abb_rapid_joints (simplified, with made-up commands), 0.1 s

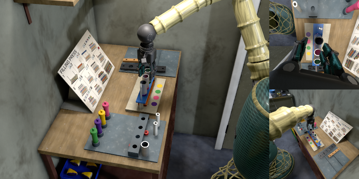R joints 155 25 35 105 -36 -71 -34, 663 -145 220, 0 0 -100, 96 -26 0, 50. Torso joints 475. Camera 405 997 1140, 21 -72 -66, -97 -25 -3
MoveAbsJ [155.2,25.5,34.7,105.4,-36.4,-70.7,-34.4], v10, fine, tool0;
g_MoveTo 50.0;
Set_torso [474.9];

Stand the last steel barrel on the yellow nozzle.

MoveAbsJ [154.9,21.8,37.4,105.0,-33.8,-69.9,-31.7], v300, fine, tool0;
g_MoveTo 49.7;
